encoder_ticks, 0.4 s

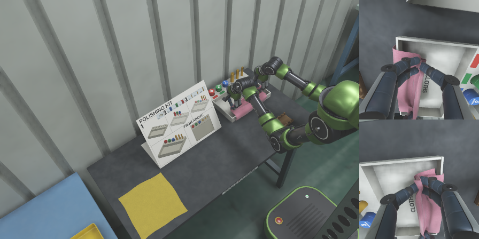R joints -14 23 80 -9 -64 -166, 661 -93 927, 0 0 -100, -100 -1 0, 0, tips 0 -5 143, 12 7 146, -12 7 145. L joints -12 22 82 -9 -65 -166, 658 112 927, 0 0 -100, 100 2 0, 0, tips 0 9 143, 12 -7 145, -12 -7 146. Torso joints 699. Base. Camera -175 963 2321, 53 -32 -78, -59 -80 -8
1889,2310,2960,1942,1317,164,0,0,-5,143,12,7,146,-12,7,145,1909,2298,2977,1944,1311,160,0,0,9,143,12,-7,145,-12,-7,146,699,0,0,2048

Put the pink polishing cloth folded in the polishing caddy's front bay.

1901,2399,2759,1939,1433,172,0,0,4,138,12,-2,142,-12,0,142,1921,2386,2781,1942,1425,167,0,0,-2,138,12,1,142,-12,2,142,699,0,0,2048
